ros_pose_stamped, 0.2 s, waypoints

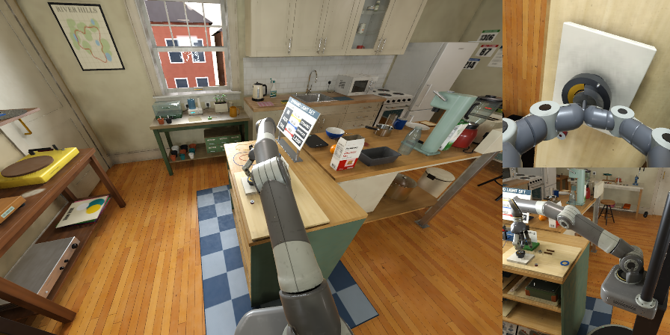R 731 63 88, -18 24 -96, 31 -91 -28, 0, tips 0 -14 158, 30 95 176, 0 7 160, -30 105 172. Base. Camera 4 148 683, 80 -8 -59, -10 -99 0
pose: {position: {x: 0.7311, y: 0.0631, z: 0.0884}, orientation: {x: -0.974, y: -0.170, z: 0.067, w: 0.134}}
gripper: {position: 0.0000}
thumb: {thumb_x: 0.0000, thumb_y: -0.0140, thumb_z: 0.1584}
index: {index_x: 0.0303, index_y: 0.0947, index_z: 0.1758}
middle: {middle_x: 0.0000, middle_y: 0.0072, middle_z: 0.1598}
ring: {ring_x: -0.0303, ring_y: 0.1052, ring_z: 0.1721}
base: {forward: 0.0000, left: 0.0000, turn_left: 0.000}

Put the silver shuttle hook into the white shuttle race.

pose: {position: {x: 0.7291, y: 0.0633, z: 0.0844}, orientation: {x: -0.981, y: -0.167, z: 0.069, w: 0.078}}
thumb: {thumb_x: 0.0000, thumb_y: -0.0065, thumb_z: 0.1541}
index: {index_x: 0.0303, index_y: 0.0948, index_z: 0.1758}
middle: {middle_x: 0.0000, middle_y: -0.0040, middle_z: 0.1530}
ring: {ring_x: -0.0303, ring_y: 0.1079, ring_z: 0.1702}
base: {forward: 0.0002, left: 0.0000, turn_left: 0.001}
